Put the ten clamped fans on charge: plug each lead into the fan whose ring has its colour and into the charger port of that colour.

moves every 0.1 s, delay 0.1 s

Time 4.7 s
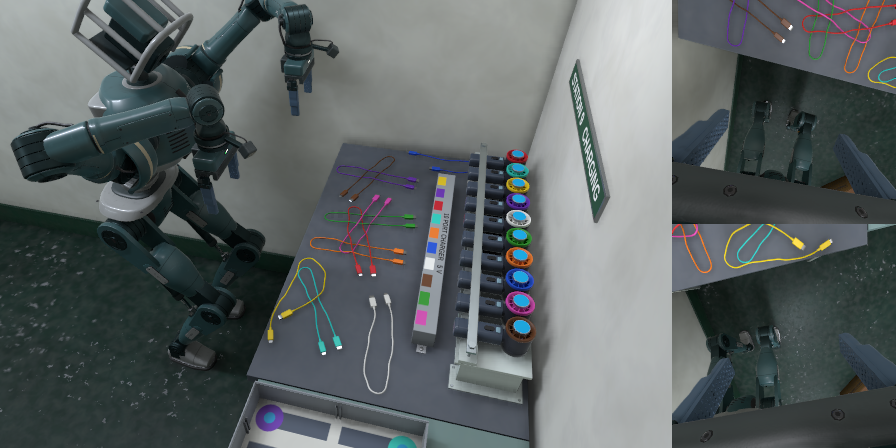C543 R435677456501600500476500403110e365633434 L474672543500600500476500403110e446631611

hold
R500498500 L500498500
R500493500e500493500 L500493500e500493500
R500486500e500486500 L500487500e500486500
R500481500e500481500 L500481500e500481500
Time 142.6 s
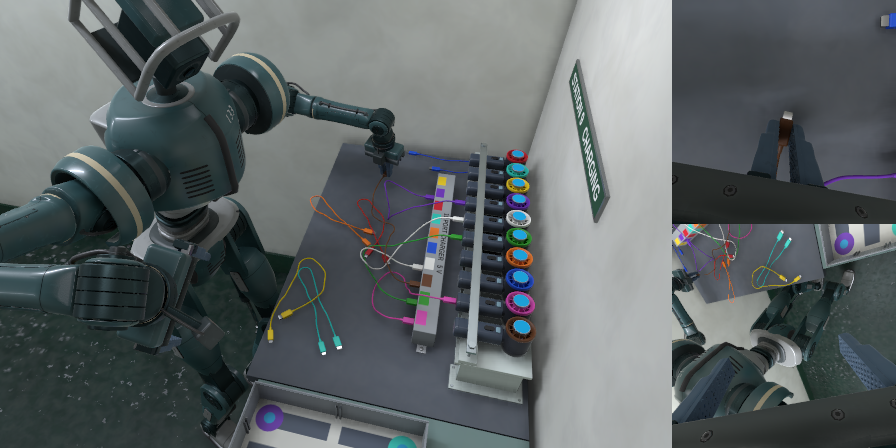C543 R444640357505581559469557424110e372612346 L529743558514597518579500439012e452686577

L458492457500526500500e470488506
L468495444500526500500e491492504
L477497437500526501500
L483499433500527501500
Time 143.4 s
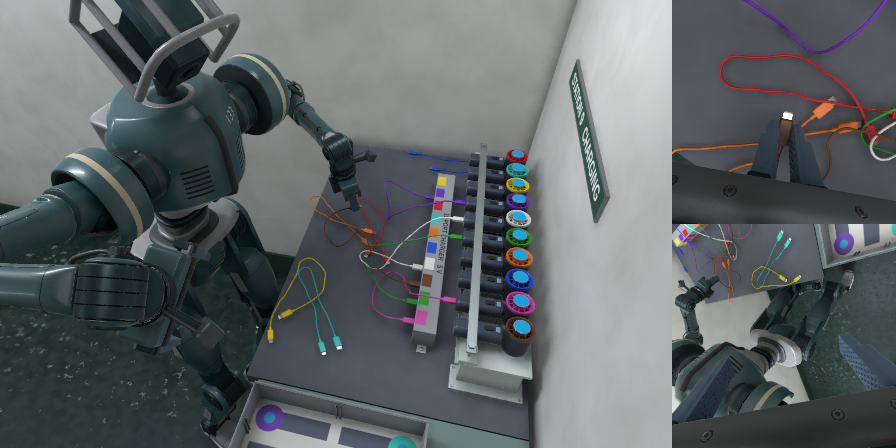C543 R444640357505581559469557424110e372612346 L508740511522597504517500402012e459686577

L490499432499526501500
L490497432499523501500
L491494432500518500500
L492488433500511500500
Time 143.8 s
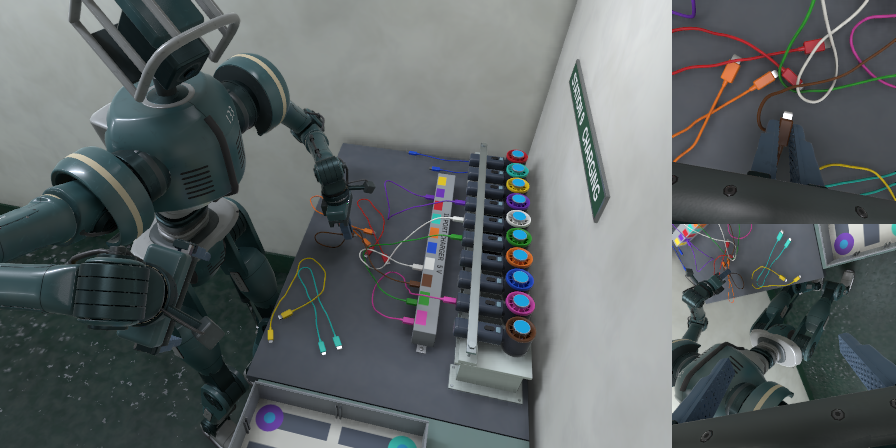C543 R444640357505581559469557424110e372612346 L503739478522597496480500402012e478705552

L494482437
L496478448499502500500e534505442
L498477459499501500500e553480461
L499478465e558468467
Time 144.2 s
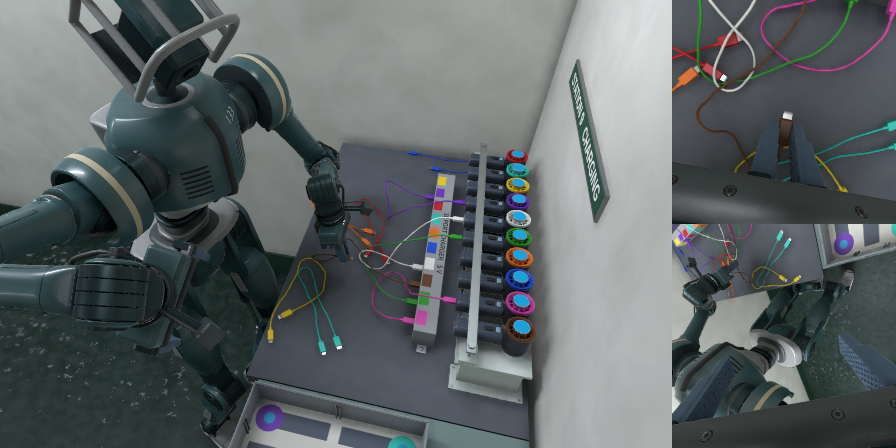C543 R444640357505581559469557424110e372612346 L500731457522597494475500403012e486711530

L500473465e556460463
L501465464e550455458
L503458463e541451455
L504453462e533448454
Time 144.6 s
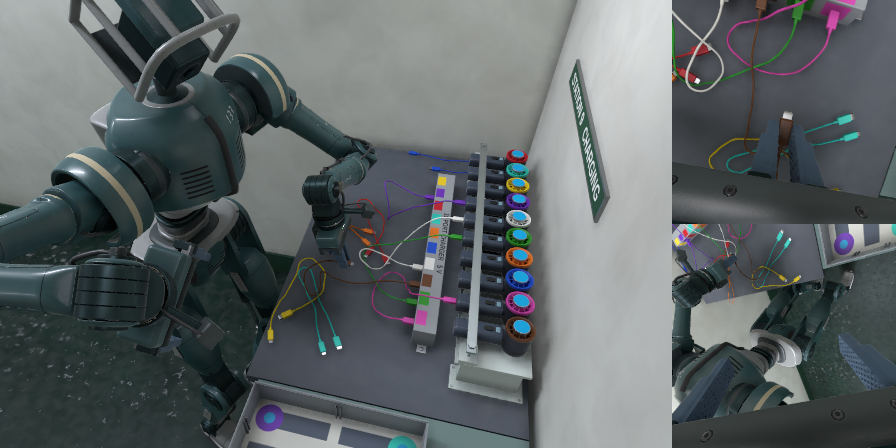C543 R444640357505581559469557424110e372612346 L501716439522597495475500403012e514690508

L505448461e525445454
L506447461e518443458
L509448459e514435464
L514451458e509430471
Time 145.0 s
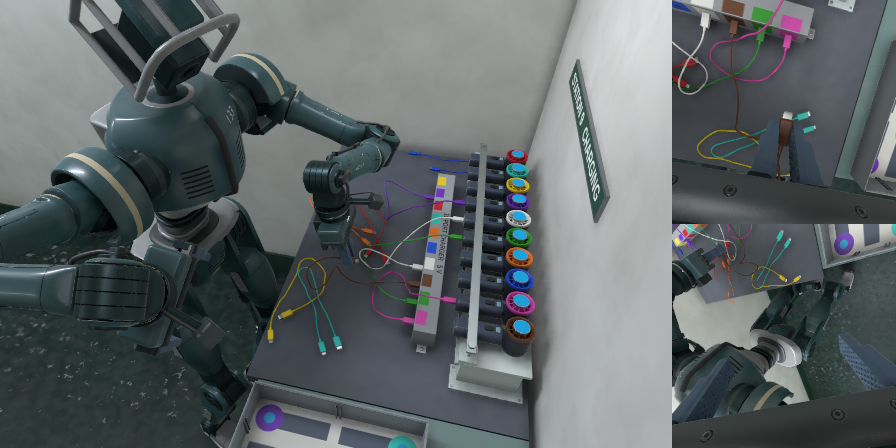C543 R444640357505581559469557424110e372612346 L503693422522597495475501403012e522664489

L525466460e503435479
L539491467e500461490
L549517477e500492499
L549537490
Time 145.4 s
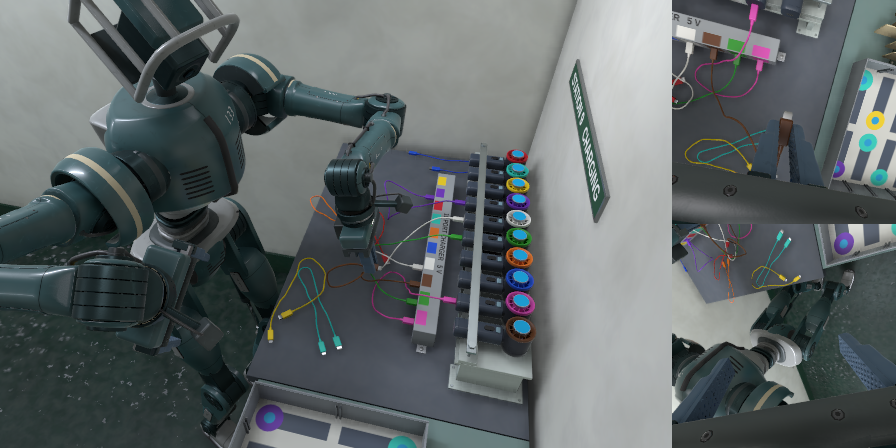C543 R444640357505581559469557424110e372612346 L518688407522598495475500403012e523646483

L546549499
L544552502
L542553502
L538553501
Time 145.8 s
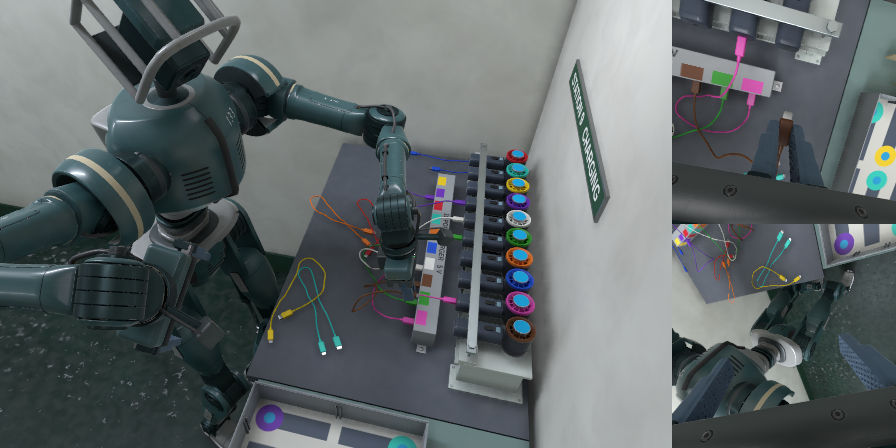C543 R444640357505581559469557424110e372612346 L537709407521598494475500403012e523656485

L532549500
L526540499
L519529498
L514517498
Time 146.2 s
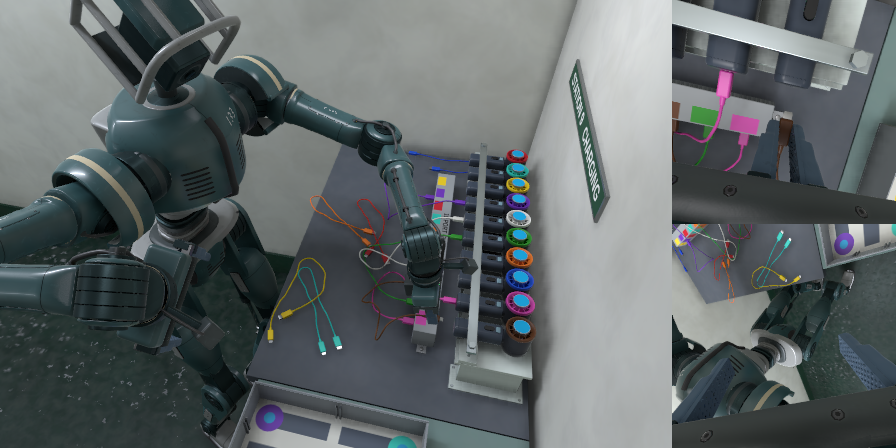C543 R444640357505581559469557424110e372612346 L549726406522597494475500403012e520664482

L509508499
hold
hold
hold
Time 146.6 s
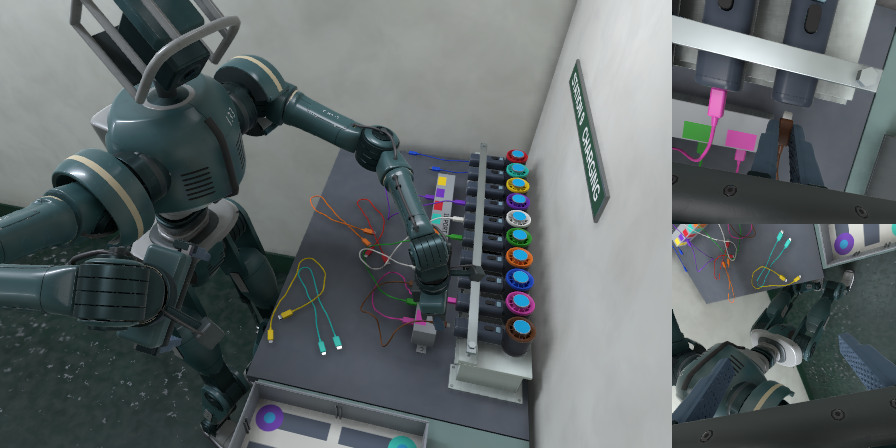C543 R444640357505581559469557424110e372612346 L551728405522597494475500403012e519665481

L500500500
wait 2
L502500499
L504500499
L505500499
